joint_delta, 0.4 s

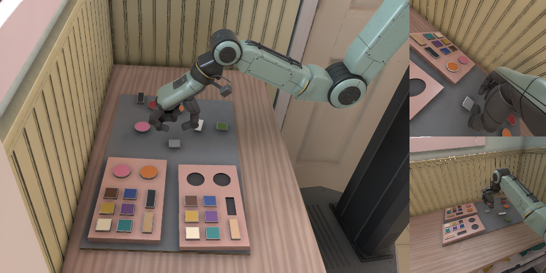R joints 6 13 100 2 -79 -2, 647 -38 60, -5 1 -100, 100 -7 -5, 16, tips 22 31 129, 23 82 131, 8 52 89, -14 49 79. Torso joints 631. Camera 782 713 706, -21 -73 -65, -98 20 9

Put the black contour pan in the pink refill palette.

R602560402567542382501t500500500i500500500m500500499r500500500
